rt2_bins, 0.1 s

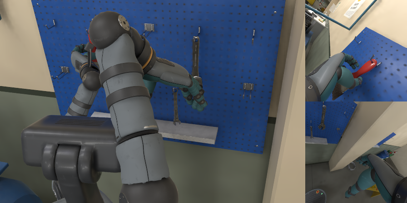R 261 54 453, 0 0 -100, 100 0 0, 96, tips 15 -12 123, 21 106 124, 4 106 125, -13 107 122, -28 104 102. L 308 696 333, 73 68 -7, 68 -73 -8, 34, tips 15 -22 124, 23 -72 125, 6 -71 125, -9 -39 64, -22 -40 57. Camera -10 -442 842, 36 75 -54, 88 -47 -6

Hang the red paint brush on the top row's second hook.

0 128 128 128 128 128 128 0 128 128 128 128 128 128 128 128 128 128 128 128 128 128 128 119 120 129 128 128 128 143 128 128 128 128 128 128 128 128 128 128 127 129 128 128 128
